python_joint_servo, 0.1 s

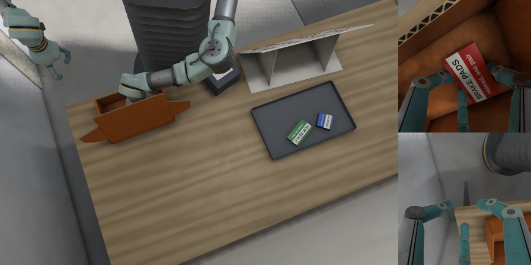R joints 57 66 -52 121 129 -129 17, 395 -360 946, -1 -1 -100, 20 98 -1, 50, tips 0 -33 146, 29 16 146, -29 17 147. L joints 83 0 -109 78 111 -83 40, 487 -62 819, 0 0 -100, -46 89 0, 51, tips 0 51 147, 18 -17 144, -18 -16 144. Torso joints 382. Base. Camera 869 157 1956, -27 0 -96, -9 100 2
right.servo_j([0.988, 1.159, -0.905, 2.107, 2.243, -2.256, 0.299])
right.gripper.move(0.050)
right.move_thumb(0.000, -0.033, 0.146)
right.move_index(0.029, 0.016, 0.146)
right.move_middle(-0.029, 0.017, 0.147)
left.servo_j([1.450, 0.007, -1.898, 1.353, 1.931, -1.448, 0.694])
left.gripper.move(0.051)
left.move_thumb(0.000, 0.051, 0.147)
left.move_index(0.018, -0.017, 0.144)
left.move_middle(-0.018, -0.016, 0.144)
torso.move(0.382)
base.move(0.000, 0.000, 0.000)

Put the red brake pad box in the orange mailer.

right.move_middle(-0.028, 0.016, 0.146)
left.servo_j([1.451, 0.007, -1.898, 1.353, 1.933, -1.449, 0.695])
left.gripper.move(0.054)
left.move_thumb(0.000, 0.053, 0.147)
left.move_index(0.020, -0.018, 0.144)
left.move_middle(-0.020, -0.017, 0.144)
